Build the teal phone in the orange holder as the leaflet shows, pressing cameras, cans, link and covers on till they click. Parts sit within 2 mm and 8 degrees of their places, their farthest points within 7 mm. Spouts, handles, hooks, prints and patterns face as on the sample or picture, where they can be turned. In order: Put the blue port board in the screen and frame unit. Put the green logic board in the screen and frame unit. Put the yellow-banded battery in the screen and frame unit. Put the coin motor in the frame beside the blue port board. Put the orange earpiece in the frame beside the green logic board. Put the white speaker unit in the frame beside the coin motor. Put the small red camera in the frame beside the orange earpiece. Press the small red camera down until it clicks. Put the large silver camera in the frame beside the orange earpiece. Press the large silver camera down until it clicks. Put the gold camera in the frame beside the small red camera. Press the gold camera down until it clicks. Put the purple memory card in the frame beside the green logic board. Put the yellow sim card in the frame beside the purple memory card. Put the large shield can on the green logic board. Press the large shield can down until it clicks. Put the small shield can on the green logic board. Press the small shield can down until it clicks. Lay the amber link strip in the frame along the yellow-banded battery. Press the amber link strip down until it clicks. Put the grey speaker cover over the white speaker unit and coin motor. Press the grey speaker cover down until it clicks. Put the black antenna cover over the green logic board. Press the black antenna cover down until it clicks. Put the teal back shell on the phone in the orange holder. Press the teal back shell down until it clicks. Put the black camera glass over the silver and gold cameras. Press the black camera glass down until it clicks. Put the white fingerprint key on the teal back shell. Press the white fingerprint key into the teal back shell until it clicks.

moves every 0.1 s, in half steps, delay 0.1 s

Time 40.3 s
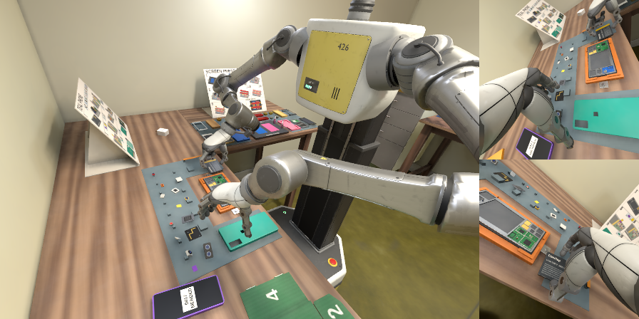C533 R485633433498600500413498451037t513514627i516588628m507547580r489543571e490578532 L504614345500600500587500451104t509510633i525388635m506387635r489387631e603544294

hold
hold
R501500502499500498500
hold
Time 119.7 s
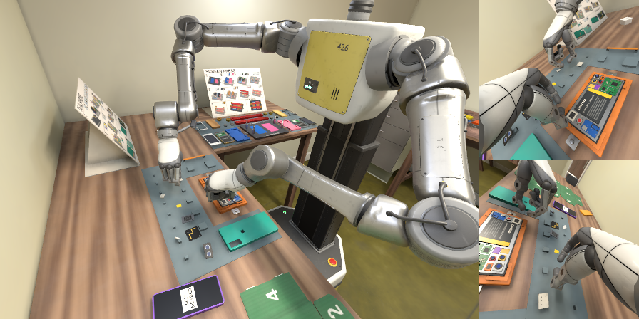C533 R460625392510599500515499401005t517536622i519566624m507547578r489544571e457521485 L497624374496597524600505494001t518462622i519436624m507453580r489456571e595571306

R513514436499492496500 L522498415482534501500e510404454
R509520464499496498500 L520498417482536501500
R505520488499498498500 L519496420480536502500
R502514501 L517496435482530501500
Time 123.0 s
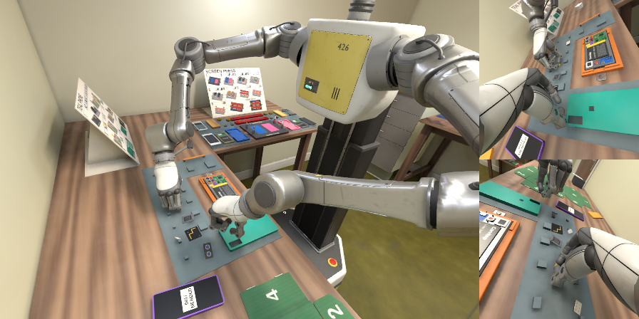C533 R463636378514599500521497402000t518540622i519560624m507547580r489544571e460537473 L504624344500600500587500450001t518462622i519436624m507453580r489456571e597539293

Rm500500497r500500497
Rm500500497r500501497
hold
hold
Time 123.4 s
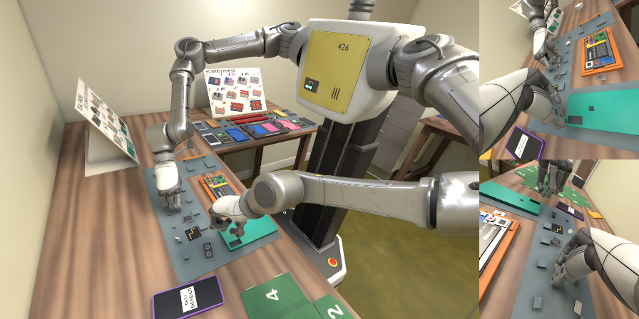C533 R463636378514599500521497402000t518541622i519560624m507547575r489544566e460537473 L504624344500600500587500450001t518462622i519436624m507453580r489456571e597539293

R501494504
R501484504502498499500
R499472502503492495500
R496466507505484488500
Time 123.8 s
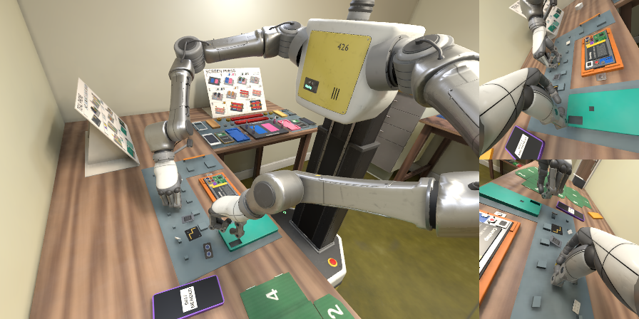C533 R463635378515599502522498402000t518541622i519560624m507547574r489545565e460536473 L504624344500600500587500450001t518462622i519436624m507453580r489456571e597539293

R487476529509478481500
R482490547510474476500
R484508540508474477500
R491522521507478481500
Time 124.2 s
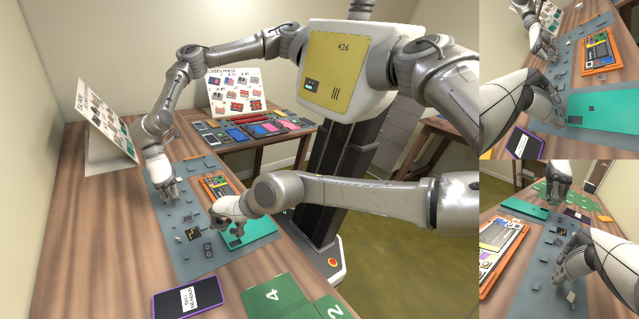C533 R461631383525596509535500406000t518542622i519560624m507547574r489545565e461542475 L504624344500600500587500450001t518462622i519436624m507453580r489456571e597539293

R500524508506484486500
R503518503504490491500
R502510501503494495500
R502506501503496497500
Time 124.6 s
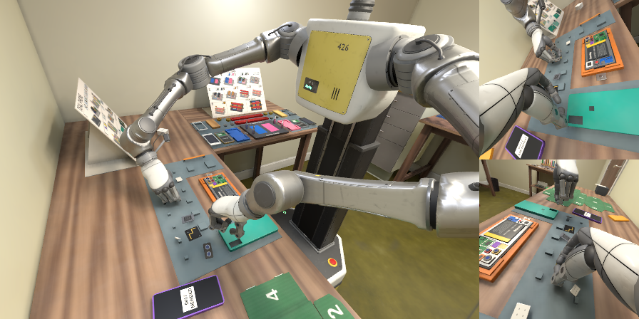C533 R460635386534593516546498411000t518542622i519560624m507547574r489545565e464550468 L504624344500600500587500450001t518462622i519436624m507453580r489456571e597539293

R501502502
hold
hold
Rt500503499
Rt500500499i500500499m500500502r500499502
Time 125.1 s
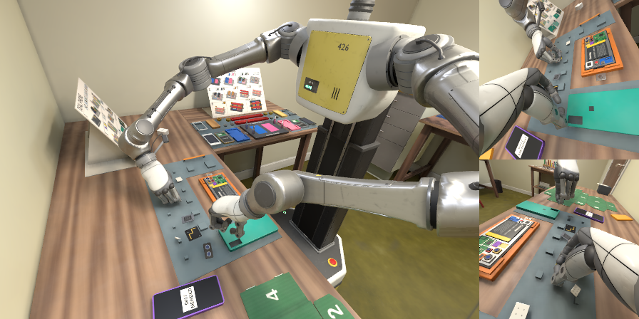C533 R460636386535592518547499412000t518542622i519560624m507547574r489545565e465551465 L504624344500600500587500450001t518462622i519436624m507453580r489456571e597539293

Rt500497500i500503499m500500505r500499505
Rt499496500i499504499m500500506r500499506
Rt499496501i499504500m500499504
Rm500500502
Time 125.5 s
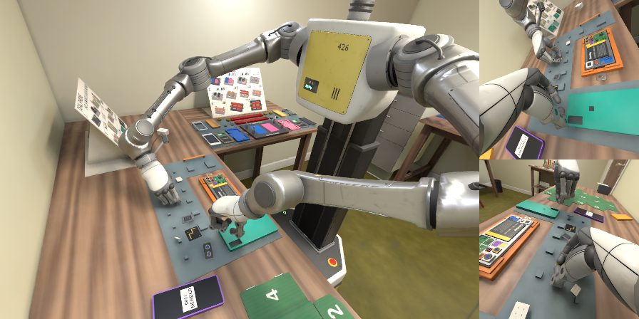C533 R460636386535592518547499412000t518539622i519563623m507547578r489543570e465551465 L504624344500600500587500450001t518462622i519436624m507453580r489456571e597539293

R503494503
R501490502e500492494
R501478502i500499500e495486497
R501462502e493478504
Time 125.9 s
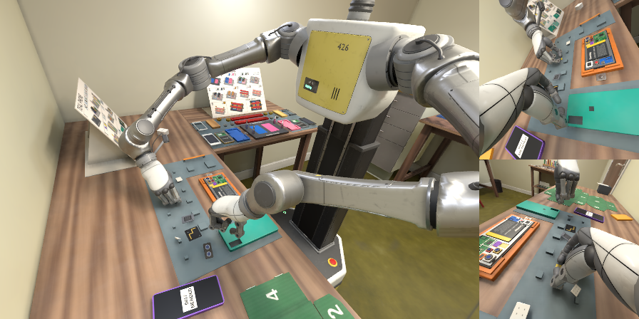C533 R460636386535592518547499412003t517537623i518565624m507547580r489543572e465550465 L504624344500600500587500450001t518462622i519436624m507453580r489456571e597539293

R503464503e493482506
R503478503e498492499
Re502502493
hold
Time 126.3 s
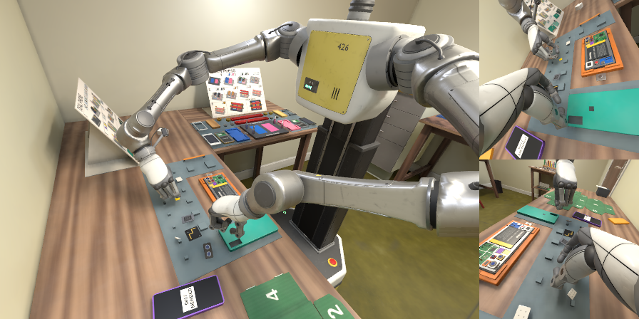C533 R460630386535592518547499412002t517537623i519564624m507547580r489543572e463546468 L504624344500600500587500450001t518462622i519436624m507453580r489456571e597539293

R501500502
hold
Re505516496
Re510536506
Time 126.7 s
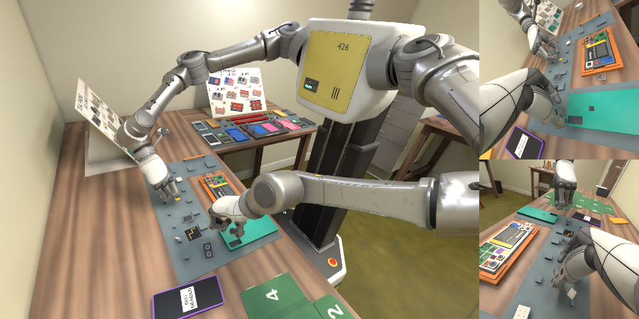C533 R460630386535592518547499412002t517537623i519564624m507547580r489543572e463546467 L504624344500600500587500450001t518462622i519436624m507453580r489456571e597539293

Re515552510
Re519558509
Re524558504
R502498501e527558499
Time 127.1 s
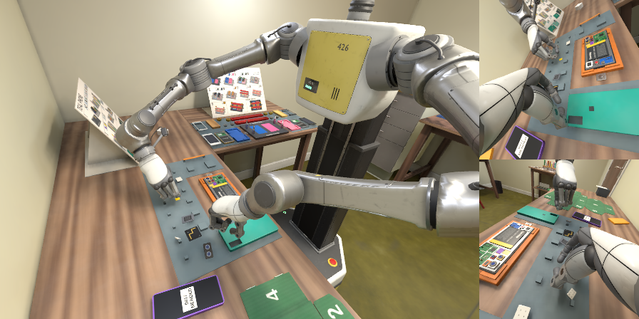C533 R460630386535592518547499412002t517537623i519564624m507547580r489543572e465554470 L504624344500600500587500450001t518462622i519436624m507453580r489456571e597539293

R502498501500504500500t500498500i500502500e528556503
R503496503501522504500e522550533
R500492506502542508500
R500488506501556510500
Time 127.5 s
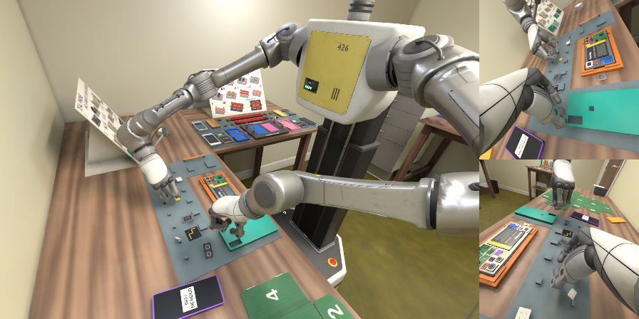C533 R460630386535592516542500409004t517536623i519566624m507547580r489543572e470566474 L504624344500600500587500450001t518462622i519436624m507453580r489456571e597539293

R504486505501562512500
R504484505503562512500
R505486505503562510500
R505490505501562510500
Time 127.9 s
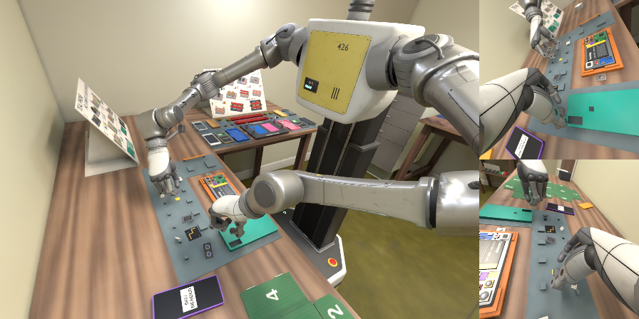C533 R460628386532595506506504400005t517535623i519566624m507547580r489543572e471569491 L504624344500600500587500450001t518462622i519436624m507453580r489456571e597539293

R505496505501562510500
R505502505501562510500
R505510503503562512500
R505516503503564512500
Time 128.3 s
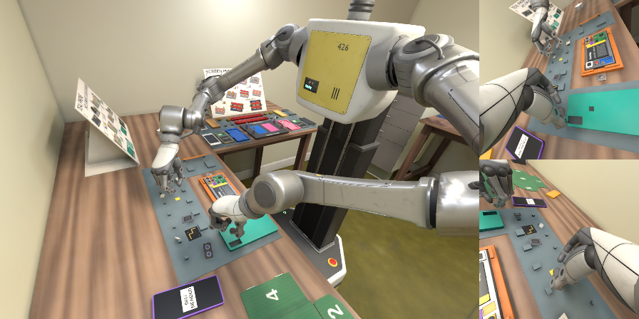C533 R460626386524597493457504410005t517535623i519566624m507547580r489543572e477577500 L504624344500600500587500450001t518462622i519436624m507453580r489456571e597539293

R506516500503562512500
R506514500505562511500
R506510500505560511500
R506508500505548509500
